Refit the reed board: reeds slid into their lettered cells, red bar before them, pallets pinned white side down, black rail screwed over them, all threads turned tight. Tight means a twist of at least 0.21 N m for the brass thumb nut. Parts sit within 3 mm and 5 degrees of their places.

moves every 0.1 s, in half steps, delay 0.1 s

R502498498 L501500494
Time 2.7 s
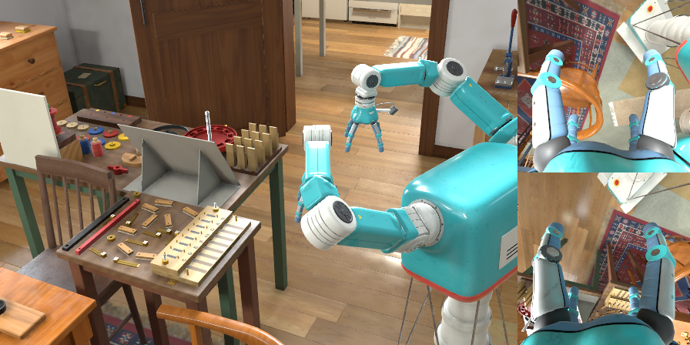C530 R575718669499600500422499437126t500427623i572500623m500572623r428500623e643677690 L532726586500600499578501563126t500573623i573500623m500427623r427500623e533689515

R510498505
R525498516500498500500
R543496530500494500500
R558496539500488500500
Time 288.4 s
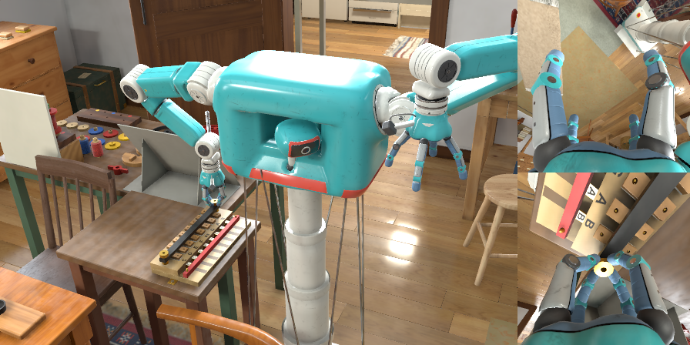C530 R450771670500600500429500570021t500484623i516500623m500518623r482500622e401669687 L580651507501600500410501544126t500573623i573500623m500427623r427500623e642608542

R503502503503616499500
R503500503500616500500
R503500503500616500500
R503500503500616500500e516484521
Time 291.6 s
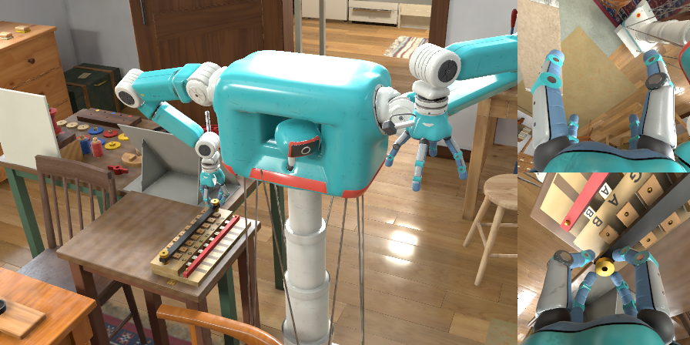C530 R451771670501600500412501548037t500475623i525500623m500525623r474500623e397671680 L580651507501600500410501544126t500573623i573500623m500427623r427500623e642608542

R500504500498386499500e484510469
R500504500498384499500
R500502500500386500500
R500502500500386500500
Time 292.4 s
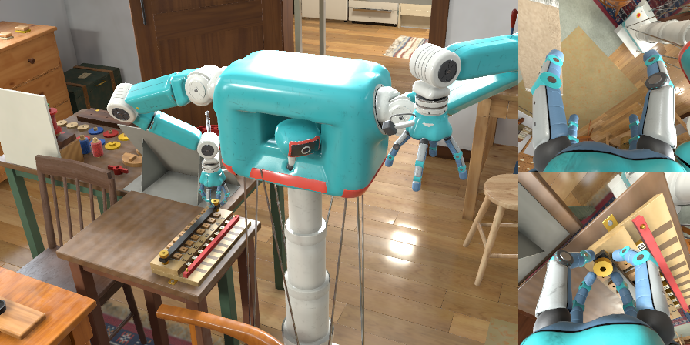C530 R451771670500600500466500406037t500475623i525500623m500525623r474500623e391678667 L580651507501600500410501544126t500573623i573500623m500427623r427500623e642608542

R500502500500386500500e500498500
R499502502500386500500e501494504
R500502500498386499500
R500502500498386499500
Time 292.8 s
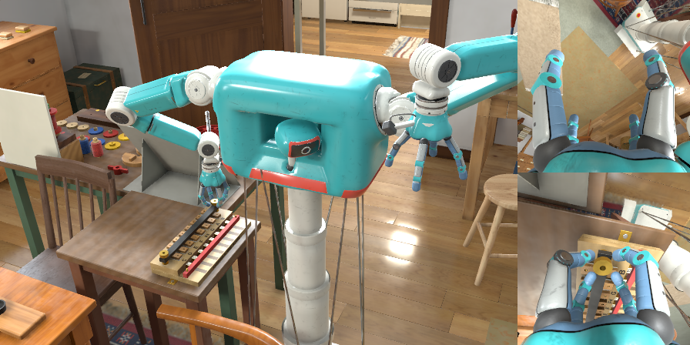C530 R451770670500600500559500419037t500475623i525500623m500525623r474500623e391679665 L580651507501600500410501544126t500573623i573500623m500427623r427500623e642608542

R500504500498392499500
R500504500500430500500
R500502500
hold
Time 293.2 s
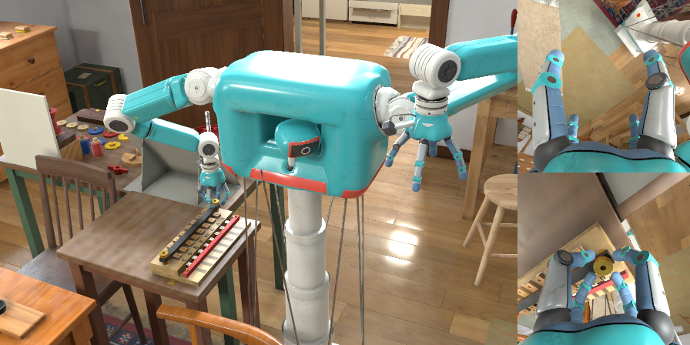C530 R451771670501600499597499475037t500475623i525500623m500525623r474500623e389682658 L580651506501600500410501544126t500573623i573500623m500427623r427500623e642608542

hold
R499502502499502502500t500504500i497500500m500496500r505500499
R497502501500506500500t500505500i496500500m500495500
R499502502500512500500r505500500
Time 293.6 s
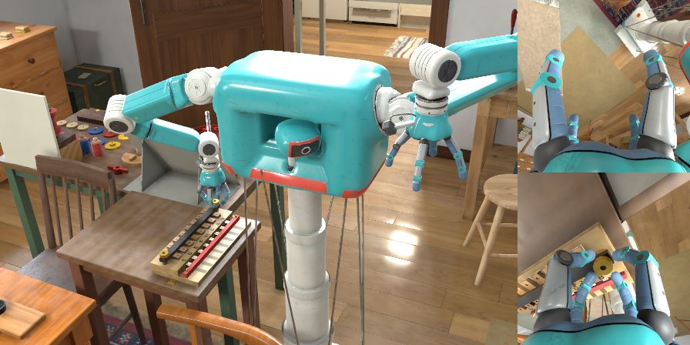C530 R451770671500600499598500478036t500475623i525500623m500524623r475500623e390682658 L580651507501600500410501544126t500573623i573500623m500427623r427500623e642608542

R499504502500524500500t500505500i496500500m500495500r504500500
R500504500500560500500t500505500i496500500m500495500r504500500
R500502500500596500500t500505500i496500500m500495500r505500500
R499502502500614500500t500499500i496500500m500500499r499500500
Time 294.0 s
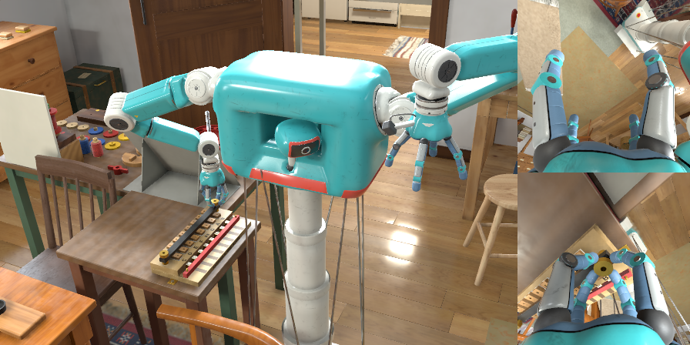C530 R450771671500600499590500456026t500481623i521500623m500520623r480500623e390681661 L580651507501600500410501544126t500573623i573500623m500427623r427500623e642608542

R499502502500616500500i496500500m500500499
R500502500500616500500i495500500r499500499
R500502500500616500500t500506498i495500498m500492497r508500497
R498502499500616500500t500511496i489500494m500485494r515500494
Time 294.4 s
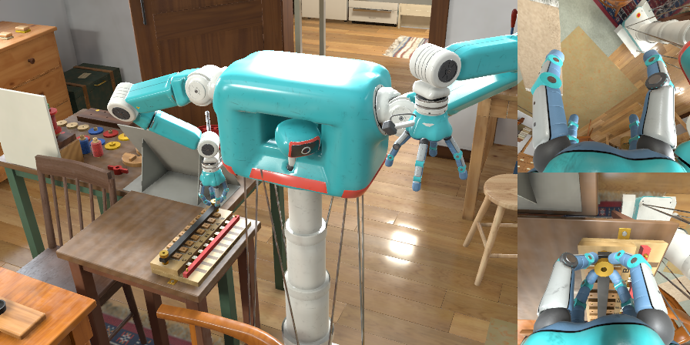C530 R450771671499600499525499403027t500480623i518500624m500520623r479500623e392676670 L580651507501600500410501544126t500573623i573500623m500427623r427500623e642608542

R498502499500616500500t500514494i484500491m500480491r520500491
R498502499500614500500t500511495i485500492m500482492r516500493
R498502499500616500500i484500491m500482491r517500492
R500502500500616500500t500511494
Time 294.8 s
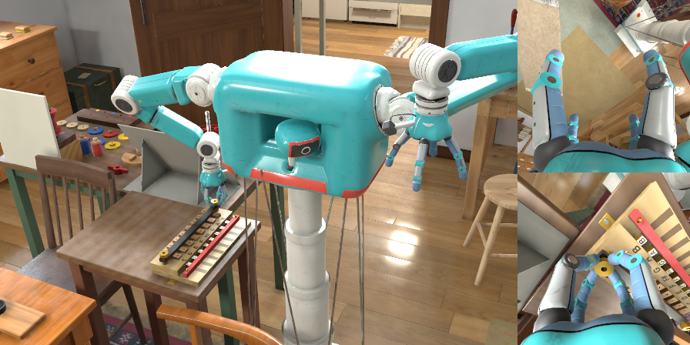C530 R450771671499600500443499418022t500483623i517500623m500518623r482500623e395674676 L580651507501600500410501544126t500573623i573500623m500427623r427500623e642608542

R499502502499616502500
R497502501500616500500i485500492
R499502502500616500500
R499502502500616500500
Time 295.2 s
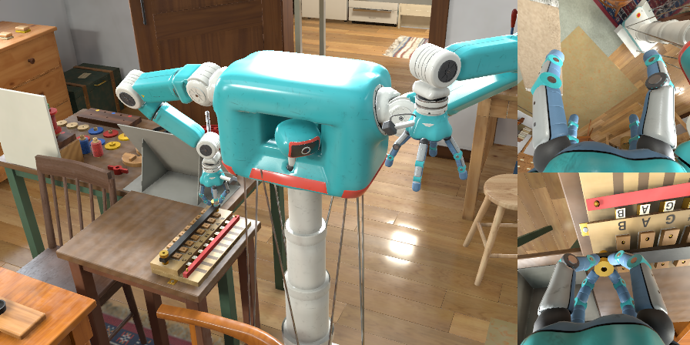C530 R450771671499600500400499491022t500483623i517500623m500518623r482500623e398671682 L580651507501600500410501544126t500573623i573500623m500427623r427500623e642608542

R499502502500616500500
R499502502500616500500
R499502502500616500500
R499502502500616500500
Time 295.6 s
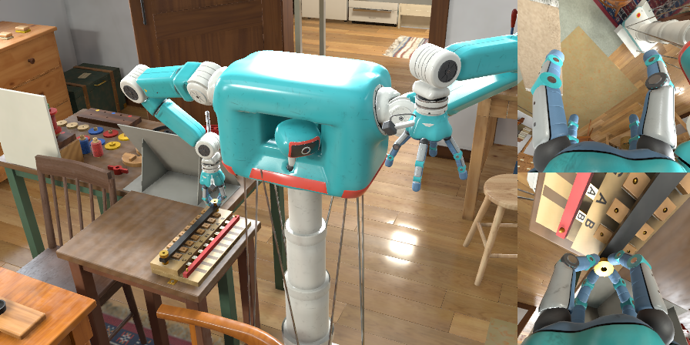C530 R450771670499600500429499570022t500483623i517500623m500518623r482500623e401669687 L580651507501600500410501544126t500573623i573500623m500427623r427500623e642608542

R501502503500616500500
R501502503500616500500m501482491
R501502503500616500500m501482491
R501502503501616498500m501482492
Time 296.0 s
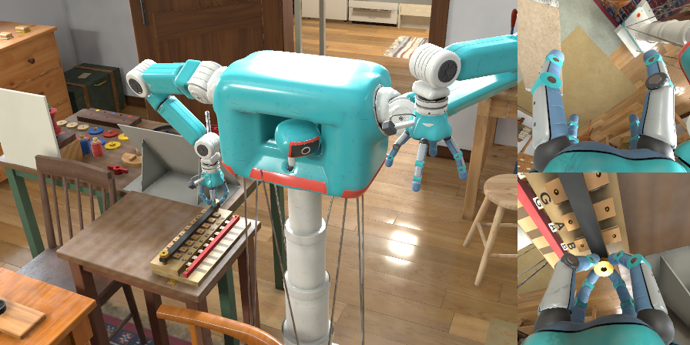C530 R450771670500600500508500600022t500483623i517500623m500518623r482500623e405666692 L580651507501600500410501544126t500573623i573500623m500427623r427500623e642608542

R501502503501616498500m502482492e512486515
R501502503500616500500m502482492e503494503
R501502503500616500500i485500493m502482491e498494499
R502502501500616500500m502482491
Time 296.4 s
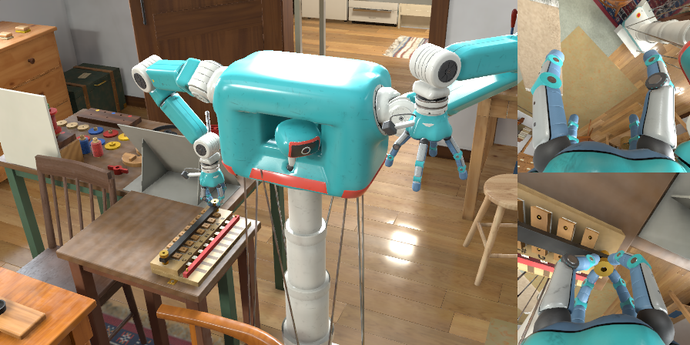C530 R450771671501600499574500567022t500483623i517500623m500518623r482500623e408665695 L580651507501600500410501544126t500573623i573500623m500427623r427500623e642608542

R502502501500608500500m502482491
R502502501500570500500m502482491
Rm502482491
Ri486500493m502482491
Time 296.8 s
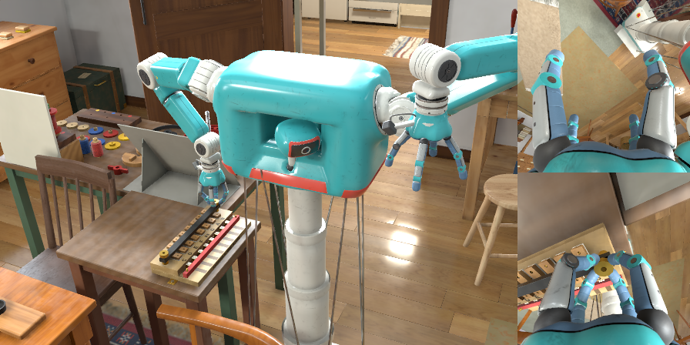C530 R450771671500600499600500490022t500483623i517500623m500518623r482500623e412664699 L580651507501600500410501544126t500573623i573500623m500427623r427500623e642608542

Rm502482491
Rt500509496i489500495m502486493r513500494
Rt500503499i496500498m501495498r505500498
R500502500500494500500t500499500i501500500m500501500r499500500
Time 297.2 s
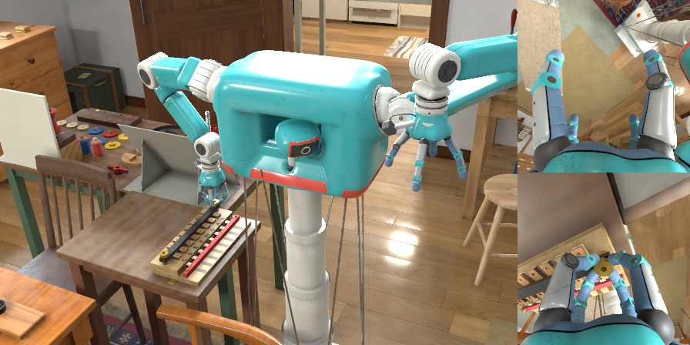C530 R450771671500600499599500489022t500483623i517500623m500518623r482500623e412664699 L580651507501600500410501544126t500573623i573500623m500427623r427500623e642608542

R500502500500482500500t500498500i502500500m500502500r498500500
R500502500500466500500t500497500i503500500m500503500r497500500
R501502498500434500500t500496500i504500500m500504500r496500500
R501502498500402500500t500495500i506500500m500506500r495500500
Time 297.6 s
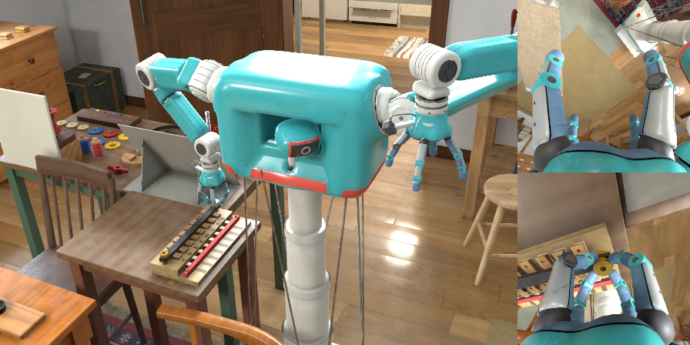C530 R450771671500600499600500509027t500480623i519500623m500520623r479500623e411664698 L580651507501600500410501544126t500573623i573500623m500427623r427500623e642608542

R499502497500388500500m500504500r497500500
R498502499500384500500r498500500
R500502500499386497500t500499500
R500504500499386497500
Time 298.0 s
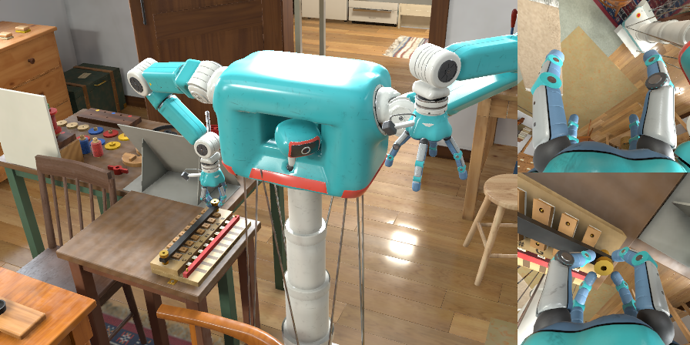C530 R450771671501600500560500580036t500475623i524500623m500525623r475500623e405666692 L580651507501600500410501544126t500573623i573500623m500427623r427500623e642608542

R500504500498384499500
R500502500500386500500
R500502500500386500500
R500502500498384499500
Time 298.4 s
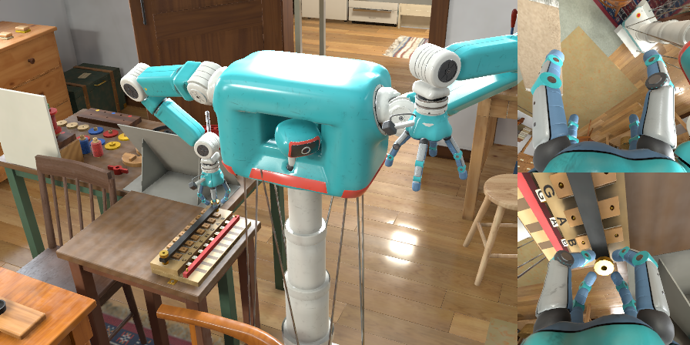C530 R450771671501600501479500598037t500475623i525500623m500525623r475500623e401668687 L580651507501600500410501544126t500573623i573500623m500427623r427500623e642608542

R500502500498384499500e482508472
R500502500500386500500
R500502500500386500500
R500502500498386499500
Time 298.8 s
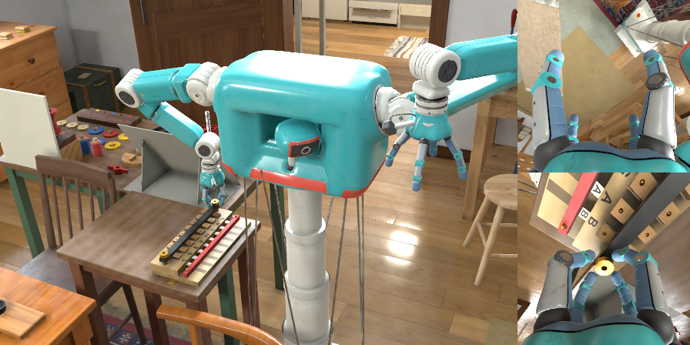C530 R450771671500600501412500548037t500475623i525500623m500525623r475500623e397671681 L580651507501600500410501544126t500573623i573500623m500427623r427500623e642608542

R500504500498386499500
R500504500500384500500
R500502500500386500500
R500502500501384498500
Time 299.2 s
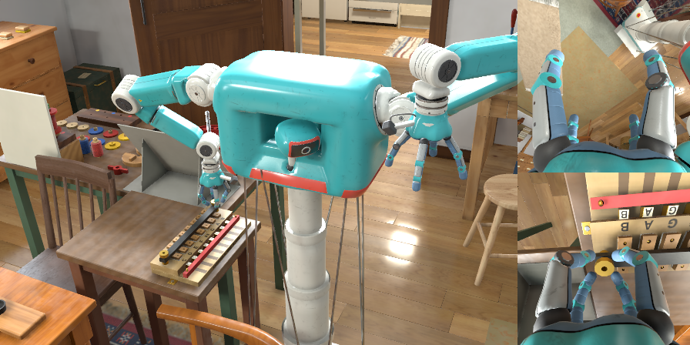C530 R450771671500600501403500475037t500475623i525500623m500525623r475500623e395674676 L580651507501600500410501544126t500573623i573500623m500427623r427500623e642608542

R500502500500384500500
R500502500498384499500e487514466
R500502500500386500500
R498502499500386500500
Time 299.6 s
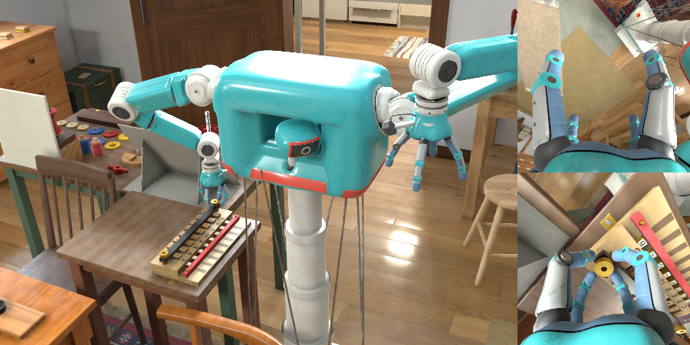C530 R450771671499600500467500406037t500475623i525500623m500525623r475500623e392677669 L580651507501600500410501544126t500573623i573500623m500427623r427500623e642608542

R500502500500386500500e495502485
R500504500500386500500e498496499
R501504503500384500500e498492506
R502502501499384497500
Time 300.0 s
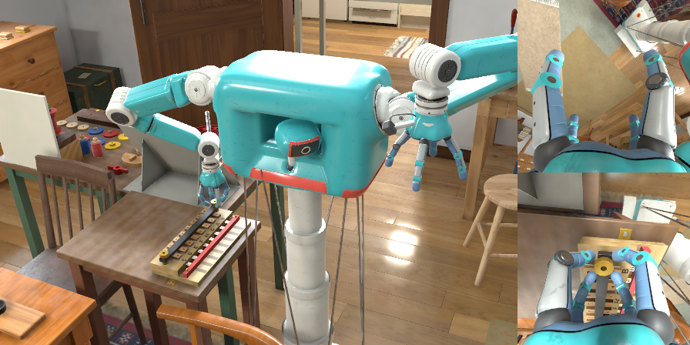C530 R450771671499600500549500413037t500475623i525500623m500525623r475500623e391679665 L580651507501600500410501544126t500573623i573500623m500427623r427500623e642608542

R500502500499384497500
R498502499498392499500
R498502499499432502500
hold
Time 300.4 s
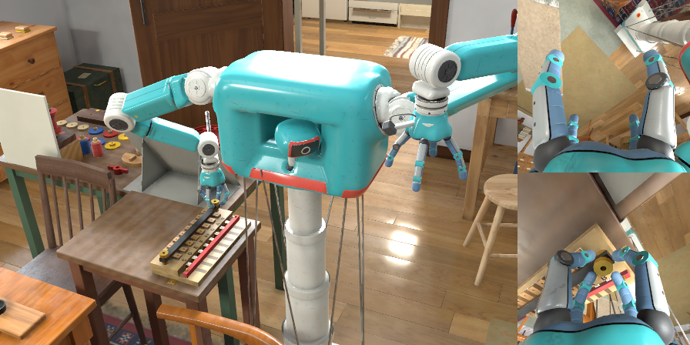C530 R450771671500600499597499475037t500475623i525500623m500525623r475500623e390681660 L580651506501600500410501544126t500573623i573500623m500427623r427500623e642608542

hold
R501502503500500500500
hold
Rt500504500i496500500m500495500r504500500
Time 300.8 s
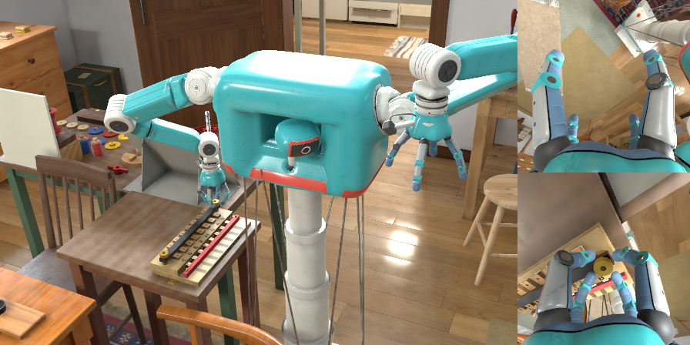C530 R451771671500600499598500479037t500475623i525500623m500525623r475500623e390682658 L580651507501600500410501544126t500573623i573500623m500427623r427500623e642608542

R500504500500504500500t500505500m500494500r505500500
R500504500500506500500t500505500i495500500r505500500
R500502500500512500500t500505500i495500500m500494500r505500500
R498502499500524500500t500505500i495500500m500494500r505500500
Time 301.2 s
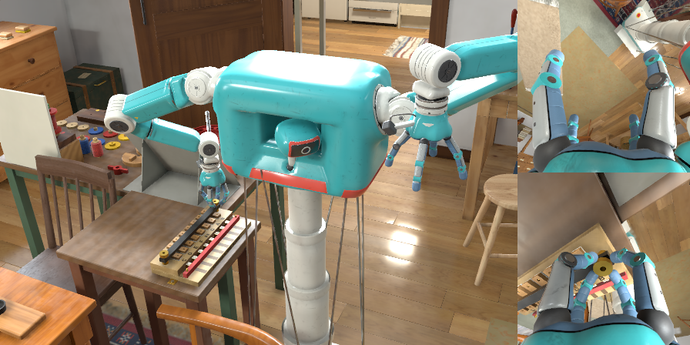C530 R450771671500600499597500476027t500480623i521500623m500520624r479500623e390682659 L580651507501600500410501544126t500573623i573500623m500427623r427500623e642608542

R500502500500560500500t500500499i495500500m500498499r501500499
R500502500502596501500t500504498i496500498m500493497r505500498
R499502502502612501500t500510495i487500493m500484492r514500493
R500502500500616500500t500516492i480500488m500477487r522500488
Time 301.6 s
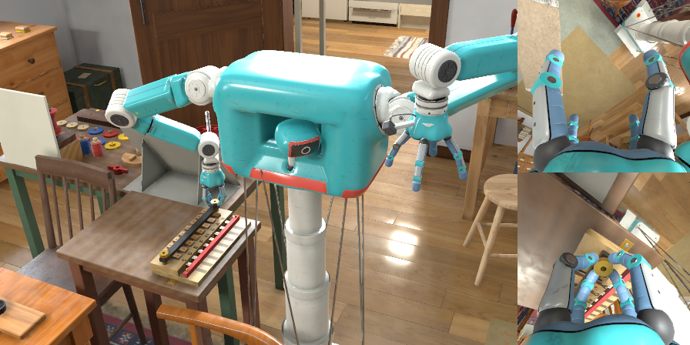C530 R450771671499600500572500430023t500482623i518500623m500518624r481500623e391680663 L580651507501600500410501544126t500573623i573500623m500427623r427500623e642608542

R500502500500616500500t500516491i478500486m500474484r524500486
R500502500500618500500i478500488m500475485
R500502500500618500500i479500488r523500487
R499500502500616500500t500515492
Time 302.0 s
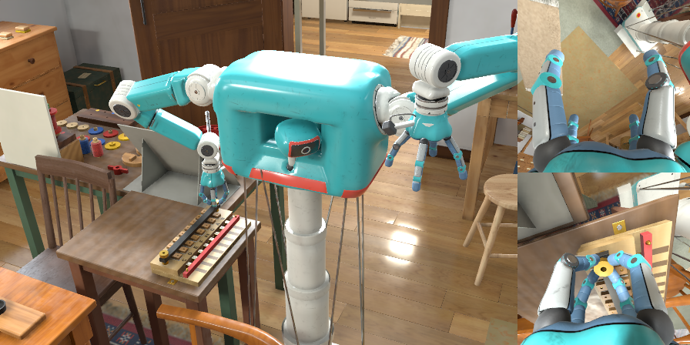C530 R450771671499600500492500400020t500483622i516500622m500517623r483500622e393676671 L580651507501600500410501544126t500573623i573500623m500427623r427500623e642608542

R499500502502616501500
R499502502502616501500
R499502502500616500500
R499500502500616500500
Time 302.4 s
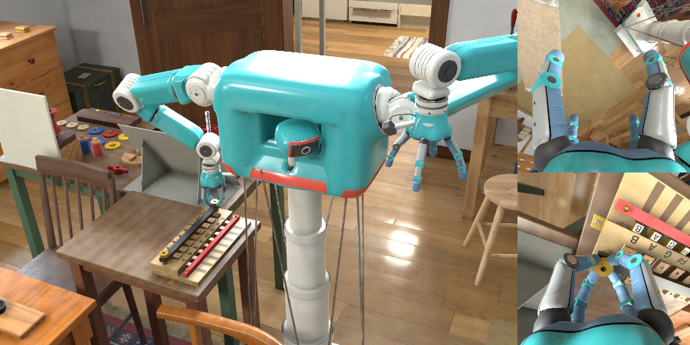C530 R450771671499600501419500442020t500483622i516500622m500517623r483500622e396673677 L580651507501600500410501544126t500573623i573500623m500427623r427500623e642608542

R499502502500616500500
R501502503502616501500
R501500503502616501500
R501502503500616500500
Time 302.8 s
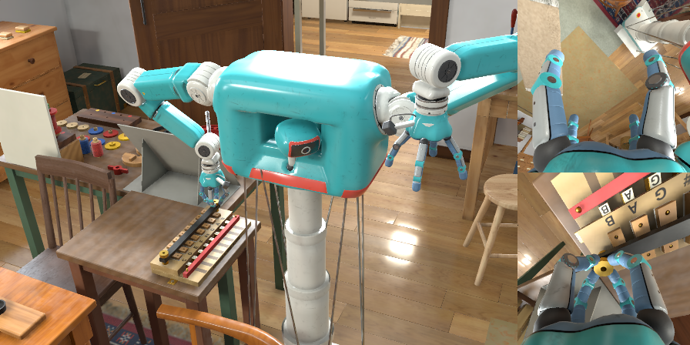C530 R450771671500600501401500514020t500483622i516500622m500517623r483500622e399670683 L580651507501600500410501544126t500573623i573500623m500427623r427500623e642608542

R501502503500618500500
R501500503500618500500
R501502503500616500500
R502502501503616499500
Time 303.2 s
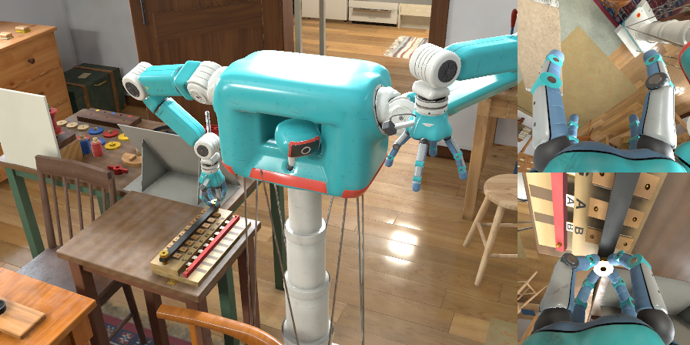C530 R450771671501600500447500585020t500483622i516500622m500517623r483500622e402668688 L580651507501600500410501544126t500573623i573500623m500427623r427500623e642608542

R502500501503616499500
R502502501500614500500
R502502501499592502500
R502500501500570500500e507490509
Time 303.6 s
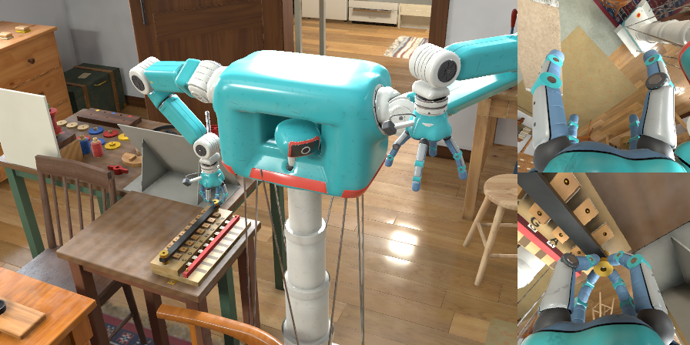C530 R450771671501600499538500593020t500483622i516500622m500517623r483500622e407666694 L580651507501600500410501544126t500573623i573500623m500427623r427500623e642608542

R502502501500560500500e500496500
R502502501502556501500
R502500501502556501500e500496500
R502502501500558500500
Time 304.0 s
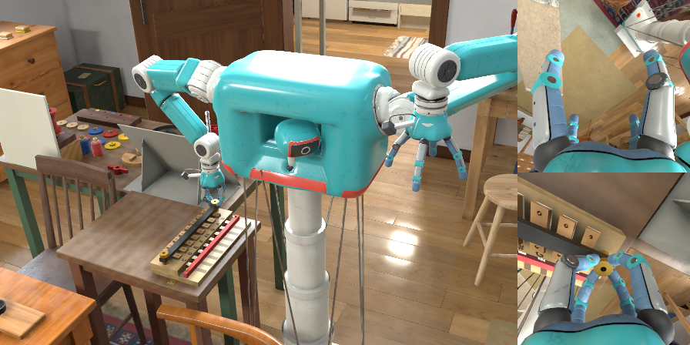C530 R450771671500600500575500567020t500483622i516500622m500517623r483500622e409665696 L580651507501600500410501544126t500573623i573500623m500427623r427500623e642608542

R500502500501556498500e495494496
R500500500501556498500
R500500500500556500500i480501489m501476486r523501487e498494499
R500502500499558502500i480501489m501476486r523501487e498496499
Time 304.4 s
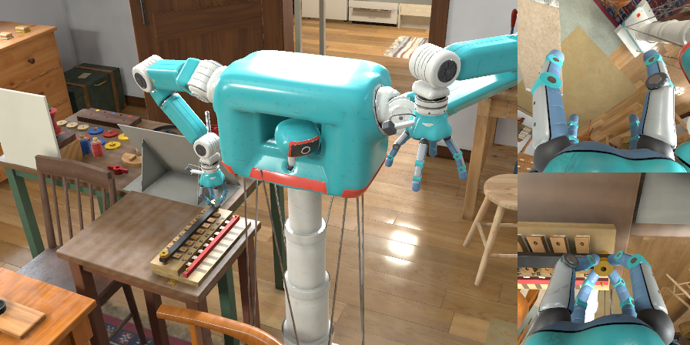C530 R450771671501600499595499530020t500483622i516500622m500517623r483500622e409665696 L580651507501600500410501544126t500573623i573500623m500427623r427500623e642608542

R500502500500558500500t500516491i480501489m501476485r523501487
R500502500500554500500
R500500500502532501500
hold
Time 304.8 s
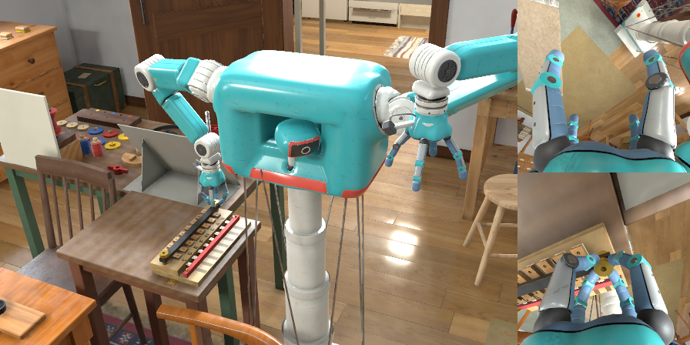C530 R450771671500600499600500494020t500483622i516500622m500517623r483500622e410665697 L580651507501600500410501544126t500573623i573500623m500427623r427500623e642608542

R500502500500502500500
Ri480501489m501475485r523501487
Ri480501489m501475485r523501487
Rt500512494i485501492m501481490r518501491
R500500500500498500500t500504498i495500498m500493497r506500497
R500500500500494500500t500499500i501500500m500501500r499500500
